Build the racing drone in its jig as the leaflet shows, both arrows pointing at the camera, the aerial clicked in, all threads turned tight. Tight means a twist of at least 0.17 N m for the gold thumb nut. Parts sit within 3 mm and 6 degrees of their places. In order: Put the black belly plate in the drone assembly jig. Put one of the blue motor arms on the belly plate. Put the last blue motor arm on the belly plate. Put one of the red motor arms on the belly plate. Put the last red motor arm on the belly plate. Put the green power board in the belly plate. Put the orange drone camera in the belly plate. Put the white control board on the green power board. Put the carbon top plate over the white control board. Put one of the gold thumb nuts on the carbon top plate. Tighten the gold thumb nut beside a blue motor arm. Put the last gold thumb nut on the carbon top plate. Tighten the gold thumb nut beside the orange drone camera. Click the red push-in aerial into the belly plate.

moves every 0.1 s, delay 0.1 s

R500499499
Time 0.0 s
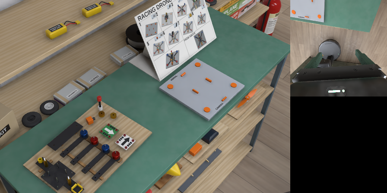C546 R650707543500600500549500587110e686625461

B501502499
R500500499 B505508497
B510516493
B515524490
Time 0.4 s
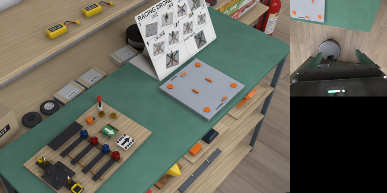C546 R649707542500600500549500587110e685625460

B520532487
B525538484
B528544482
B531549480
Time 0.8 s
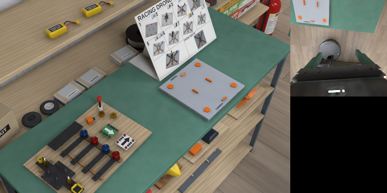C546 R638707536500600500553500585110e672625454

B534553478
B536555477
B537557476
B537558475
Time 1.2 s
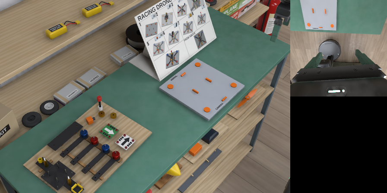C546 R621707528500600500558500581110e650625444

B537558476
B536556477
B535553478
B532549479
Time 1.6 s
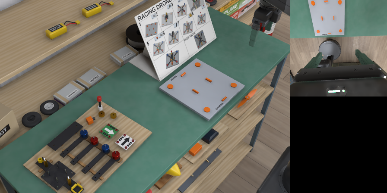C546 R601707521500600500564500577110e625625435

B529545481
B525539483
B520533486
B516525490
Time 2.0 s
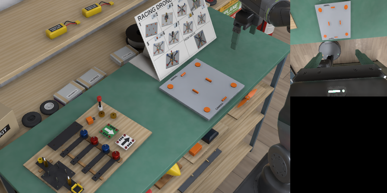C546 R586707517500600500568500573110e604625429

B511518493
B506510496
hold
hold
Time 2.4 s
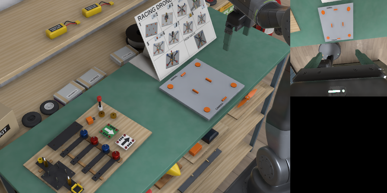C546 R581707515500600500570500572110e595625427

hold
hold
hold
R488503491
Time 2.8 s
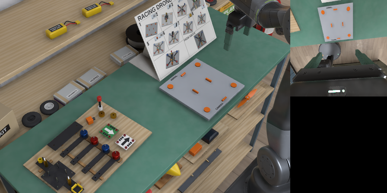C546 R582707515500600500570500572110e595625427

R476506483500500500495
R465508475500499500500
R459510471500499500492
R456512469500499500500
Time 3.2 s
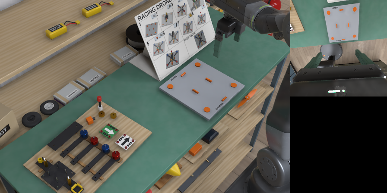C546 R570710508500600500569500572102e594624424

R455512468500499500496
R455512468500499501500
R455512469500499501497
R455512469
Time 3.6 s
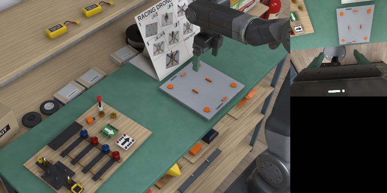C546 R550716495501600500568500573095e592624419

R454512469500499501500
R454512468
R455512469500499501500
R455512469
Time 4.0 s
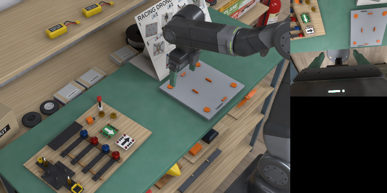C546 R530721481500600501567499574095e587624418

R455512469499499501500
R454512469499498500500
R454512469
R455512469500499501500
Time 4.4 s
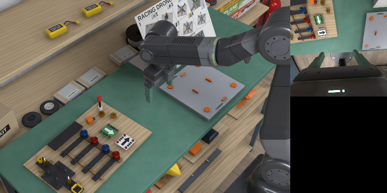C546 R510726468501600500565499576095e578626418

R455512469
R455512469500499501500
R455512470
R455512470499499501500
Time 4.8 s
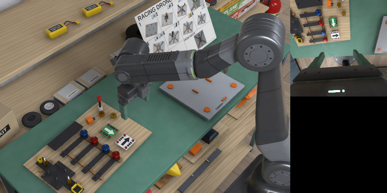C546 R490732455501600501565499576095e565630417

R455512470
R455512469500499501500
R456513469500499501500
R456514470
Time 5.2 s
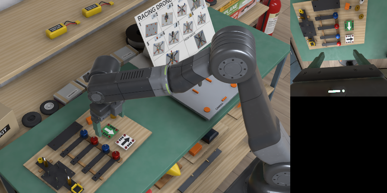C546 R470737442500600501564499577095e550636414

R456514470500499501500
R457515470500498500500
R458517471
R459521472499499501500
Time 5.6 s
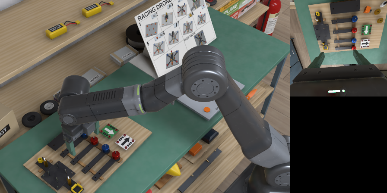C546 R451744429501600501562499578095e535647409

R461524473
R468528478500499501500
R477531484
R488530491
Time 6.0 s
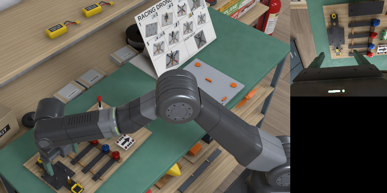C546 R435756418501600501561499579095e520660404

R497524497
R501513500
hold
hold
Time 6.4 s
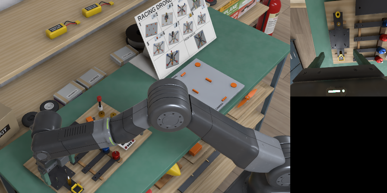C546 R432765417500600500561500579095e516667403

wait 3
R503498501
hold
R502498500
hold
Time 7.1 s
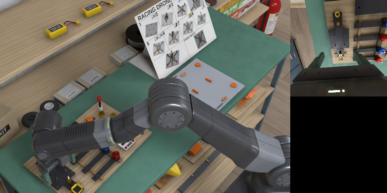C546 R433764417500600500561500579095e516666403

hold
R502510502
R502521504
R502527505
R501526503
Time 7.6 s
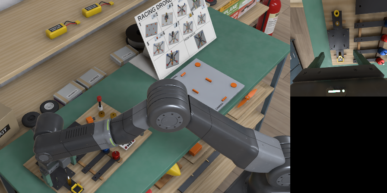C546 R433769418500600500561500579095e514668403

R502524501
R502519500
R502511500
hold
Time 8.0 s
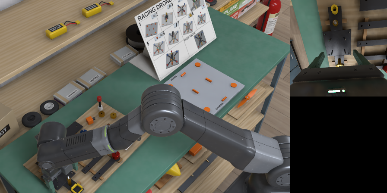C546 R433780419500600500561500579095e511673404

R501499500
R501498500499500500460
R501499500499500500460
R501499500500500500460
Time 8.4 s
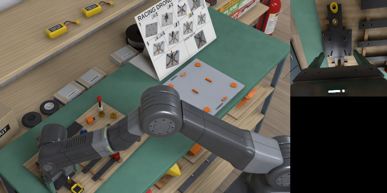C546 R433781419500600500561500579095e511673404

R501499500
R501498500500500501490
R501498500500500501490
R501499500500500500490
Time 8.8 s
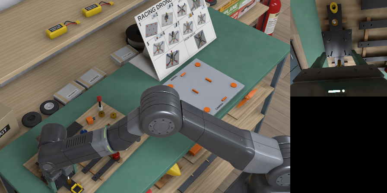C546 R433781419500600500561500579083e511673404

R501499500
hold
hold
hold
hold
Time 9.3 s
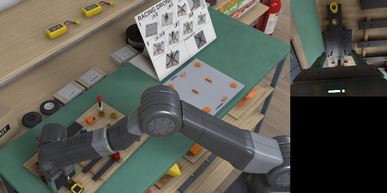C546 R433781419500600500561500579083e511674404

R501485500
R502471501
R509460506
R517459512
R527466521500501500500
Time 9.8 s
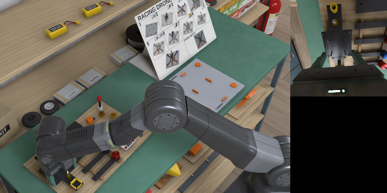C546 R434771420500600500561500579083e515668404

R536478529
R540488534
R542495534
R542498534500501500500
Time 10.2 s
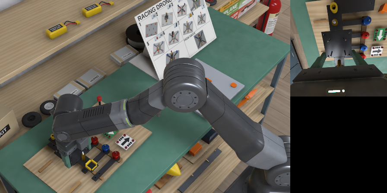C546 R448761431500600499562501579083e526655410

R542498534
R543499534501501500500
R543499534
R542499534
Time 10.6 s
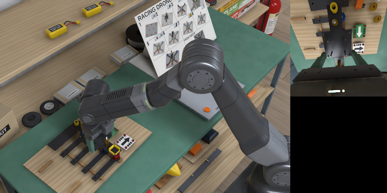C546 R466761446499600500563501578083e536647417

R542499534500501499500
R542499534
R543498534500501500500
R542498534
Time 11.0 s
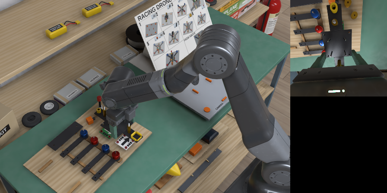C546 R484761460500600499564500577083e545641424

R542499534
R542499534501501500500
R542499533
R542499533
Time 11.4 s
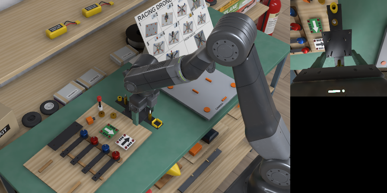C546 R503760475499600499564501576083e553638431

R542499534500501499500
R542499534
R542499534
R542499533501501500500
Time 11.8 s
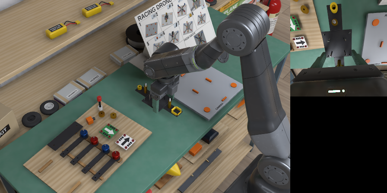C546 R521760490500600499565501576083e561636438

R542499533
R542499534
R542499534
R541499533500501500500
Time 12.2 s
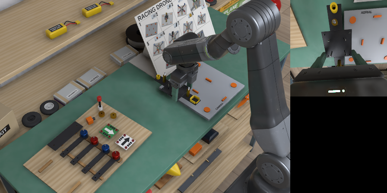C546 R539760505499600499566501575083e568636446

R541500533
R541504533501501499500
R539509532501501499500
R532517525
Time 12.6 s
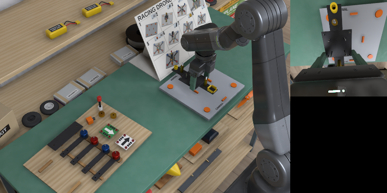C546 R557761519499600499567501574083e575639455

R524524518
R512526509
R504522502
R500512499
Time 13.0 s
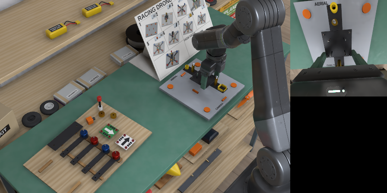C546 R568771528500600499567501574083e577645465

hold
hold
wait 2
R500499498
R499499497
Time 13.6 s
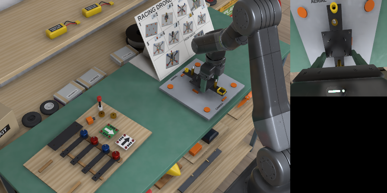C546 R568774528500600500567500574083e576646467

hold
hold
hold
R500500500
R500502500500501500500
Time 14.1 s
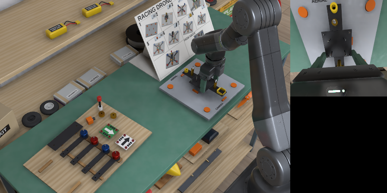C546 R567774528500600500567500574083e576646467

R500504501
R500505500
R500505499501500501500
R500504499
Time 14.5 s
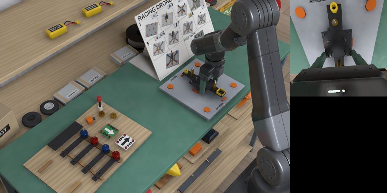C546 R567777528500600499568500574083e575647468

R501504499
R501504499
R500504499
R500504499
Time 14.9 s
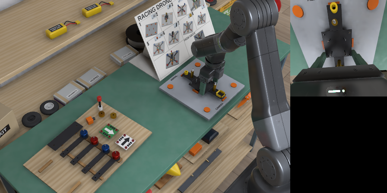C546 R568779528499600500568501574083e575648470

R500505499
R500505498
R500503498
R500501499
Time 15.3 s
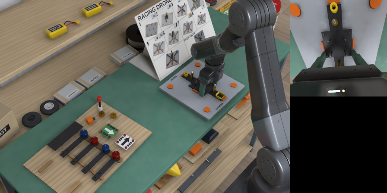C546 R567781528500600500568500574083e574649471

hold
hold
R500499499
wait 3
R500499499500500500510
hold
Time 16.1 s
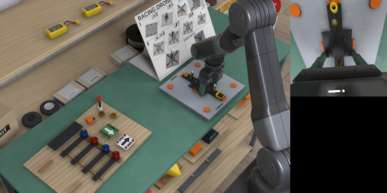C546 R567781528499600500568500574083e574649471

hold
hold
hold
hold
R501487498
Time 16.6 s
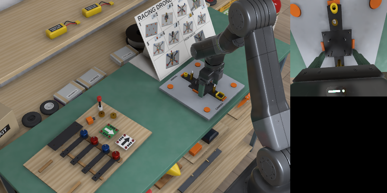C546 R567781528499600500568500574093e574649471

R500474498500500500496
R498461497500501500500
R492457495500503500484
R478465486500507500500
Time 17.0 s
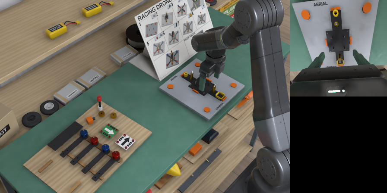C546 R567769528499600500569500573093e577644465

R463479478500511500471
R455491474500514500500
R454496472500515500488
R454498472500516500500
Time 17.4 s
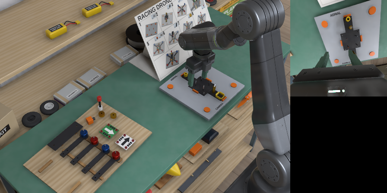C546 R551761519500600500580500560054e573639455

R454499472500516500488
R454500472499515501500
R455500473499515501500
R455499473500515501500
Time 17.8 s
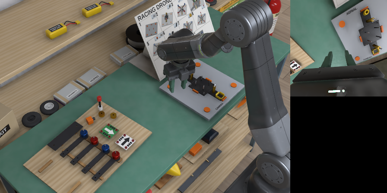C546 R530761507500600500592500539040e564639448

R454499472500515501500
R454499473500515500500
R455499473500515500500
R455500473500515501500
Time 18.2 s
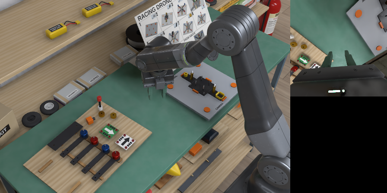C546 R510761496501600500598499517040e555641442

R455500473500515501500
R454499473499515501500
R454499473499515501500
R455499473500516501500
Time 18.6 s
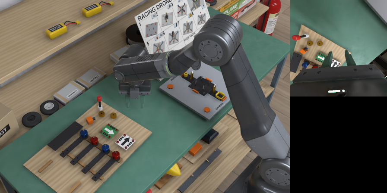C546 R489761484500600500600500494040e546644437

R455500473500516500500
R455499473500515500500
R455499473500515501500
R455499473500515501500
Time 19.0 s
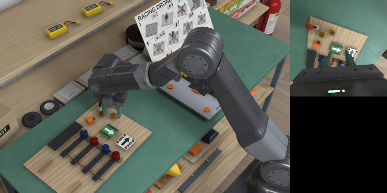C546 R469761473501600500596499471040e535650432

R455500474500515501500
R455501474500515501500
R457502474500515500500
R461506476500513500500
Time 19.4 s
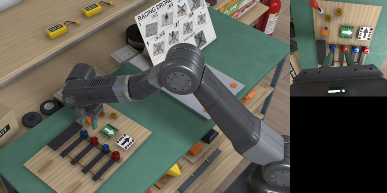C546 R449761462500600501587500450040e525659426

R467511481500511501500
R480516489499507501500
R492518495
R499511499
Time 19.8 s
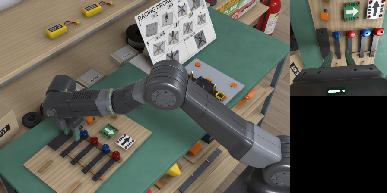C546 R437767455501600500579499438040e515669423

R501503499500500501500
hold
hold
hold
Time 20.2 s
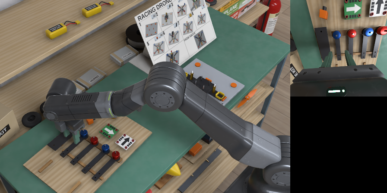C546 R436769454500600500579500438040e514671422

hold
R502498501
R502498502
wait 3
R501507500500500500489
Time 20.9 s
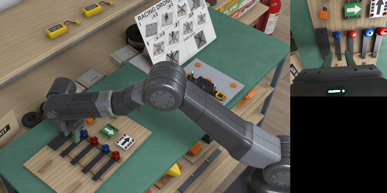C546 R436769455500600500579500438040e514671423

R501516500
R501521500
R502521499
R502518499
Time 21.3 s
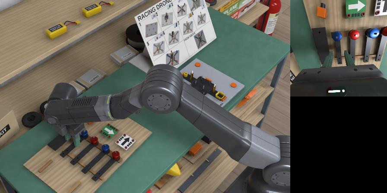C546 R436776455500600500579500438029e512674423

R502514500
R501508500
R501502500
hold
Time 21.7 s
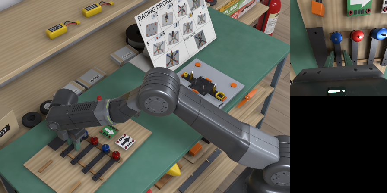C546 R436782455500600500579500438029e511677423

R501499500500500500471
hold
hold
hold
hold
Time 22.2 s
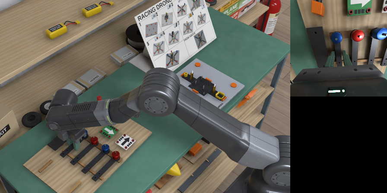C546 R436782455500600500579500438017e511677423

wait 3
R502484500
R503470501500499501500
R509459507500497501500
R518457514500496500500
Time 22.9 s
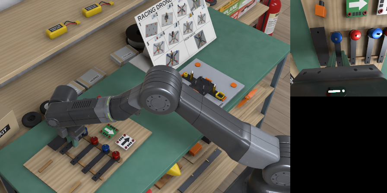C546 R436775455500600500579500439017e513673423

R529465522500495500500
R538478529500494499500
R543489534500493499500
R544495535500493500500
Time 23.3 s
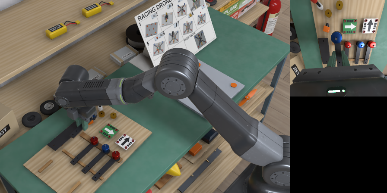C546 R448761464500600500584500445017e523661427

R545498535501493500500
R544499535501493500500
R544499535500493499500
R544499535500494499500
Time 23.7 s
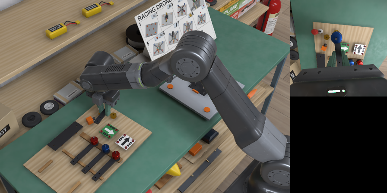C546 R467760479499600500589501455017e533653434

R545499535500494500500
R545499534500493500500
R544499534501493500500
R544499534501493499500
